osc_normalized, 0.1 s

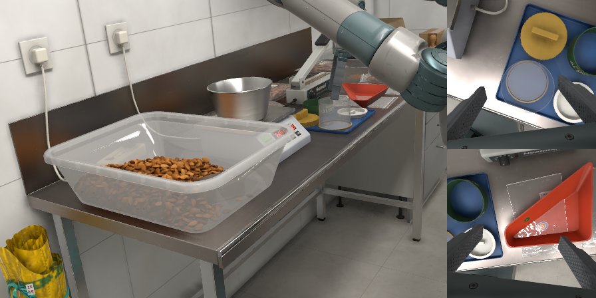R 662 -233 168, 0 0 -100, 0 -100 0, 128. L 536 10 122, 15 15 -98, 69 -72 -1, 121. Base. Camera -496 1209 508, 76 -56 -33, -61 -78 -10

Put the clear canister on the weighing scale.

[0.000, 0.002, 0.001, 0.000, 0.000, 0.000, -1.00, 0.000, 0.000, 0.000, 0.000, 0.000, 0.000, -0.89, 0.000, 0.000, 0.000]
